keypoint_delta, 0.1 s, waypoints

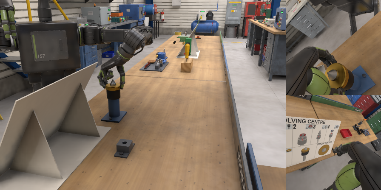R -445 93 898, 0 100 0, 41 0 -91, 96, tips 15 -12 123, 24 105 124, 6 106 125, -10 40 66, -21 39 60. L -126 322 1039, 0 100 -1, 94 0 -34, 57, tips 15 -10 124, 24 -82 125, 6 -82 125, -10 -43 56, -22 -41 51. Base. Camera 466, 0 33 94, 100 1 0

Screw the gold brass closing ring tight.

R500499502500500499500500499t500500500i499500500m499500500r500500500l500500500 L499501499524498546481500457t500510500i499489500m500490500r500502503l501501500 B500501499
